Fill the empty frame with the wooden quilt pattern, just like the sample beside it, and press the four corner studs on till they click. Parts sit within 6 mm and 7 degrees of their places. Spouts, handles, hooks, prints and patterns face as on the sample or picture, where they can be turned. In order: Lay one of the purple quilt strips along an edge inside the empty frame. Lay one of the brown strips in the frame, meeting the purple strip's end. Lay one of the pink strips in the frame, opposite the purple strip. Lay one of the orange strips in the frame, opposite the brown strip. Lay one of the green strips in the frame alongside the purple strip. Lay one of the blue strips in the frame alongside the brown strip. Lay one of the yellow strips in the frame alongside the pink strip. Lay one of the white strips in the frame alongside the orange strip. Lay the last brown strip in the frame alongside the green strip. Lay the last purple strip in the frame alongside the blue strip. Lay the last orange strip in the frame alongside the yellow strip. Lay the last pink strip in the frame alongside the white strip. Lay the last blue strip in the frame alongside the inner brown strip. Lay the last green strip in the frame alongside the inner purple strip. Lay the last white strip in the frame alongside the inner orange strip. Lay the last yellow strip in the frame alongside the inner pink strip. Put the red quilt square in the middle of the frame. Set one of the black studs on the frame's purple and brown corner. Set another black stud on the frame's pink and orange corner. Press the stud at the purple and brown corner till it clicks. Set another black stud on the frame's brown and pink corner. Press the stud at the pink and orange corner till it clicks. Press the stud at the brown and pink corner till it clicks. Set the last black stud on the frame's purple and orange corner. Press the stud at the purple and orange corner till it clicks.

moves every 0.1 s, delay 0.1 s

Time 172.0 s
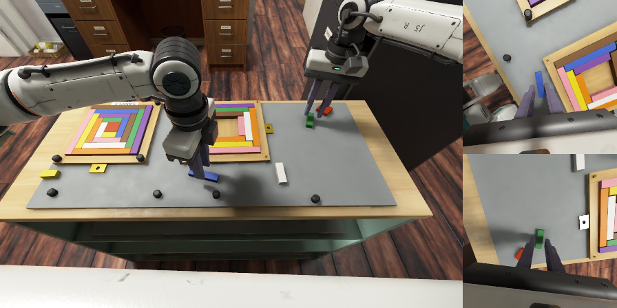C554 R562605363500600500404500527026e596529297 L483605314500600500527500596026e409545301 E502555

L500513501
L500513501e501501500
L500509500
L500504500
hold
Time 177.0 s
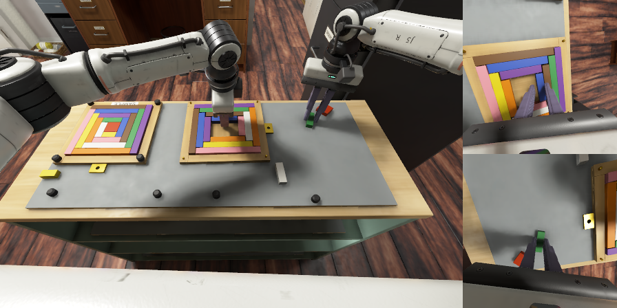C554 R562610364500600500405500531018e595532297 L495609361499596528497472596026e429544307 E502555

L499499507
L500499506
hold
hold
hold
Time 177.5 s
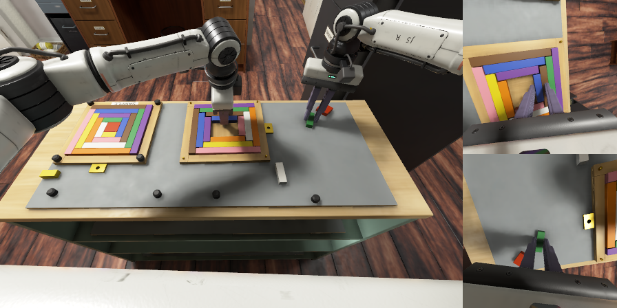C554 R562610364500600500405500531018e595532297 L495608363499596528497472596027e430543308 E502555

R500490500 L501499499
R499480500 L501498497
R496476500 L500497498
R492478498500499501500 L499495499
R485482497500497502500 L499489496499503501500
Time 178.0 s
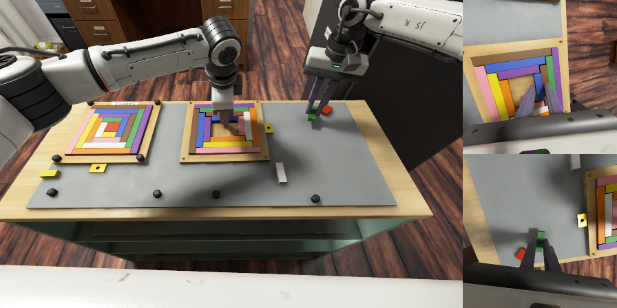C554 R560601363499600500405499530018e596528297 L495607362499596528497472596026e429543307 E502555

R480487497500496503500 L498484492498507502500
R474492496500496503500 L496485486498512503500
R471496496500496503500 L494490481497516504500
R470498496500496503500e491496503 L494494476496518505500
R470500495500497504500 L493497473496518505500
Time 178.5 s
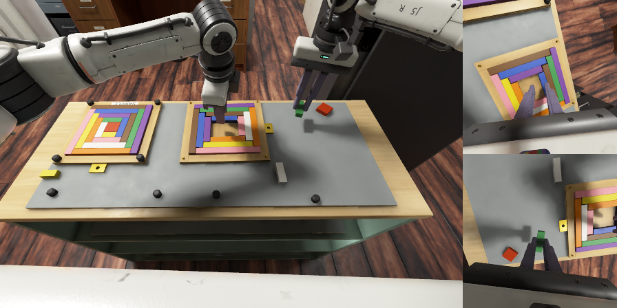C554 R546597361494600500403494523018e592526298 L493600354500597524522477595026e424539307 E502555

R471500495500497504500 L493499472496518504500
R470501495500496504500 L492500472496518504500
R470500495500496503500 L492500472496518504500
R470500495500496503500 L493500471496518503500e486496496
R470500495501496503500 L493500472496518503500
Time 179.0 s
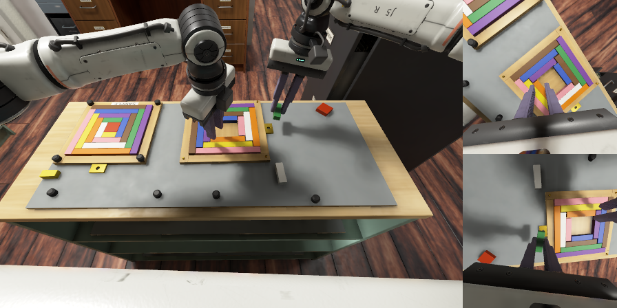C554 R530598358488599499402488516018e586527301 L489600339500598518554485583026e417539305 E502555

R470500495501497504500 L493501472496518503500
R471500496500497504500 L493501472496518503500
R470500495500496503500 L492500472496518503500
R470500495501496503500 L492499472496518502500
R470500495501496503500 L492499471496518502500
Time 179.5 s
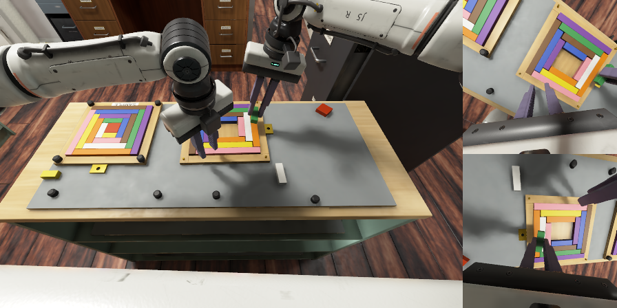C554 R513598356482598499402482509018e579528303 L484601323500599512580493560026e410539303 E502555

R470500495501496504500 L493499472496518502500
R470501496501497504500 L493498472496518502500
R471501496501497504500 L493497472496518501500
R471502496501496503500 L492496472496518501500
R473506496501496503500 L493497475496518501500
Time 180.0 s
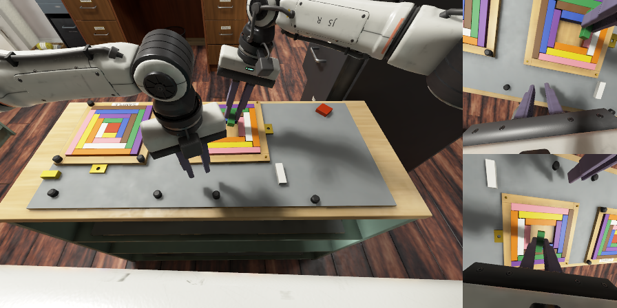C554 R497598353475597499403475502018e571530305 L480599308500600505596498529026e405538301 E502555

R477509496501497503500 L495497479496517501500
R484512497501497503500 L496498484496515501500
R490513498501498502500 L497498490497512500500
R495509499500499502500 L499499495
R498503500 L500500498500502500500
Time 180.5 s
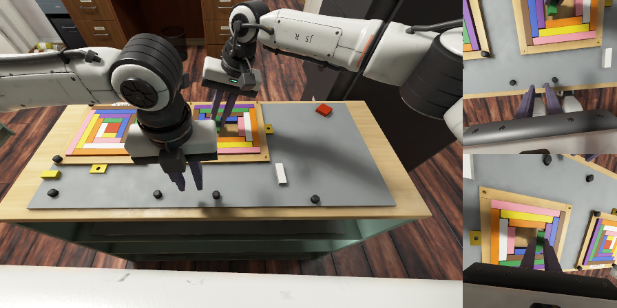C554 R489604352471596499404471497018e567535305 L478598300500600500600500506026e404538300 E502555

R500500501500500500500
hold
R500500500500500499500
R501503501495500498500
R501505501492500497500
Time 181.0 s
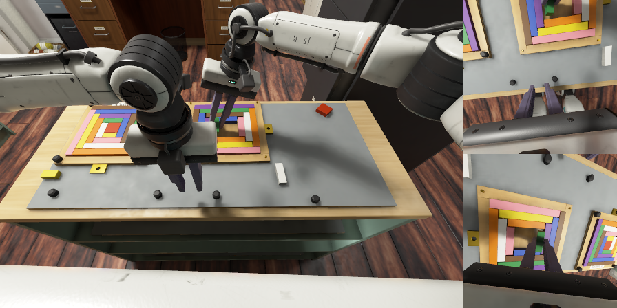C554 R489605352472596496404472498018e564535305 L478598300500600500600500505026e404538300 E502555

R499504501494500498500
R499503502
R499505502505500500500
R499507500509500500500
R500507499
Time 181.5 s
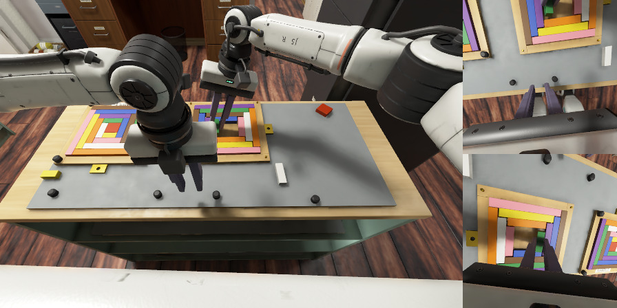C554 R489607352474597498403474498018e563536305 L478598300500600500600500505026e404538300 E502555

R500506498502500501500
R500504498
R500501500500500500500
R500500500
hold
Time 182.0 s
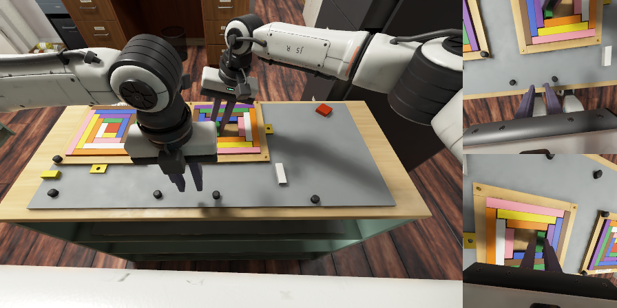C554 R489609352474597499404474497018e564537305 L478598300500600500600500505026e404538300 E502555

R500500500500500500510
R500500500500500500508
hold
hold
hold
hold
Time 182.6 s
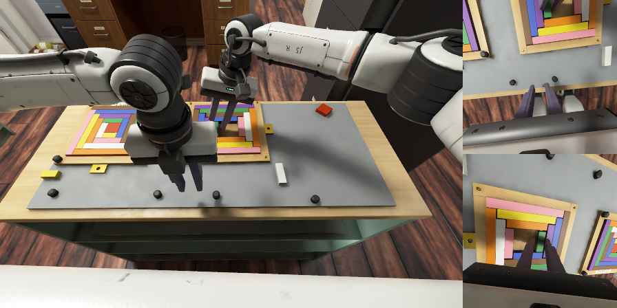C554 R489609352474597499404474497026e564536305 L478598300500600500600500505026e404538300 E502555

hold
R496500500
R492500500
R493500500
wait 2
R501499500
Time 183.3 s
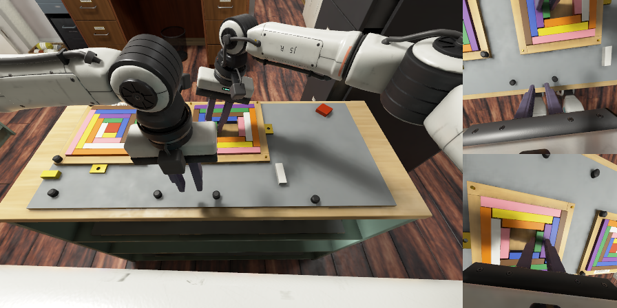C554 R486609352474597499403474497026e562537305 L478598300500600500600500505026e404538300 E502555

R503498500
R503496500
R502494500500500500520
R506488502499502499500
R514483504498505498500
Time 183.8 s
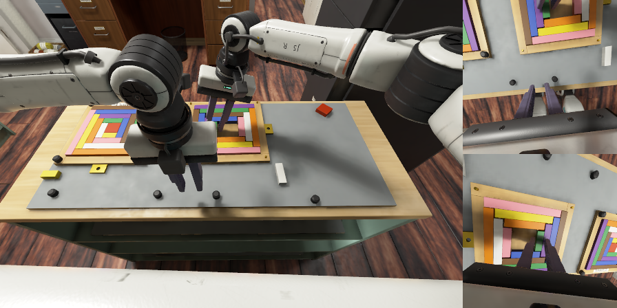C554 R488607352474597499403474497026e564535305 L478598300500600500600500505026e404538300 E502555

R525485506498508497500
R535489509498510497500
R543494511497512496500
R548496513497512496500 L501500501
R550499513498512496500 L506501502
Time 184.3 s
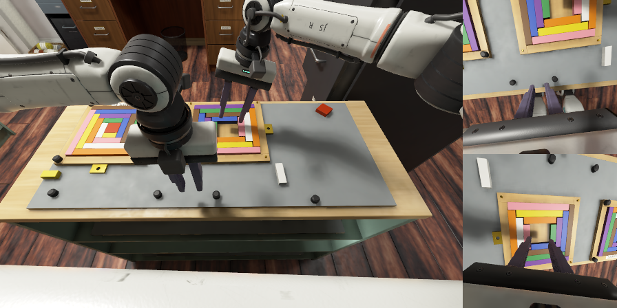C554 R505601357480598499403480516046e574531304 L478598300500600500600500505026e404538300 E502555

R550500513498512496500e522495495 L513502504e514497507
R550500513498512496500e519495495 L524503506
R550500513498512496500e517497495 L533504510
R551500513498512496500e515497495 L541506512
R551500513499512496500 L545506513
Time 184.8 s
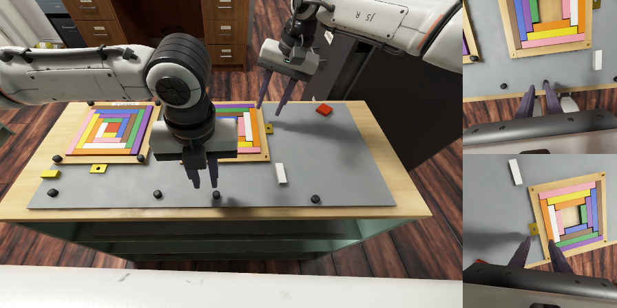C554 R532600364486599499408488538046e584528302 L490599304500600500600500505026e418538306 E502555

R550500514499511495500 L547503513
R550501513499512495500 L548501514
R549501513499512496500 L548501515
R550502513499512496500 L547501514
R545505512500512496500 L543503512
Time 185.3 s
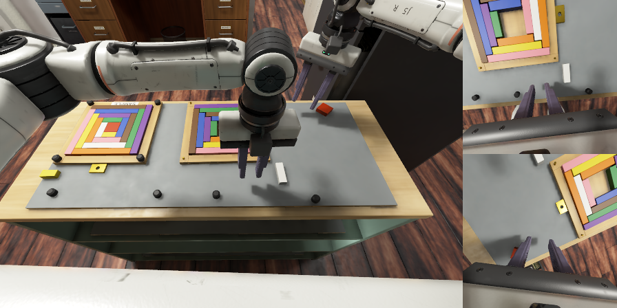C554 R560600371494600499419495558046e588529300 L516601311499600499600501505026e444538309 E502555

R538507510500512496500 L537506511
R528510507500510496500 L527509508
R518511505500507496500 L517510506
R508506503501504498500 L508507503
R502502501
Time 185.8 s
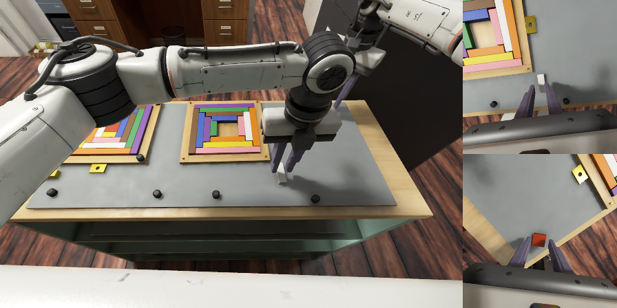C554 R576605375500600500430500572046e586532301 L531605315499600500600501505026e457540307 E502555

hold
hold
L501507501500499500500e501499500
L501514501
L501513500
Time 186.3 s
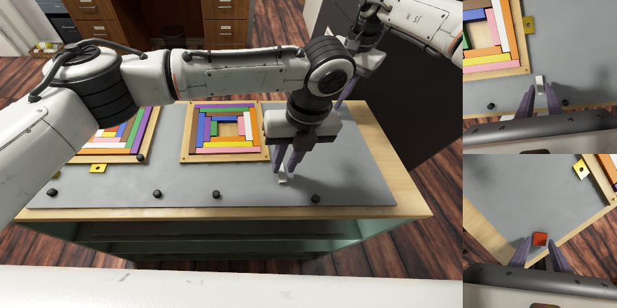C554 R576604375500600500431500572046e587531301 L532607316500600500600500506026e458540307 E502555

L500509500
L500505500
hold
hold
hold
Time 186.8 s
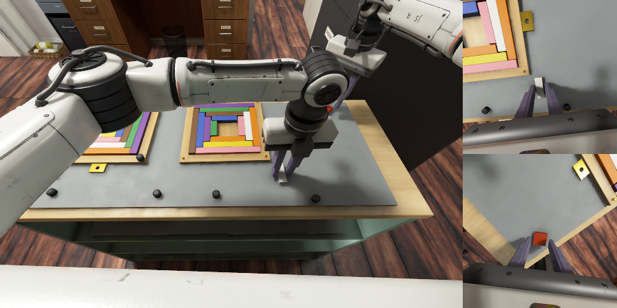C554 R576604375500600500431500572046e587531301 L532610316500600500600500506026e458541306 E502555

L500500500500500500474
hold
hold
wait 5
L500490500
L499480501500499500500
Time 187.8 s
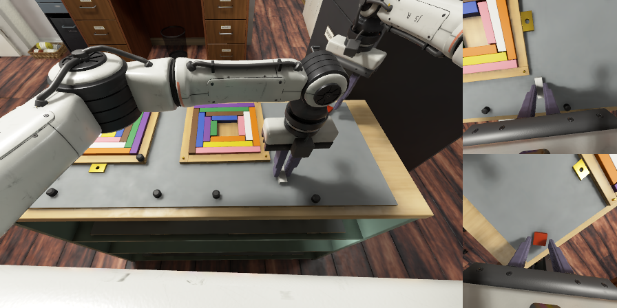C554 R576604375500600500431500572046e587531301 L532610316500600500600500506018e458541306 E502555

L498477502499496500500
L496480504498493500500
L493485508497488500500
L489490510496483500500
L487494512496482501500
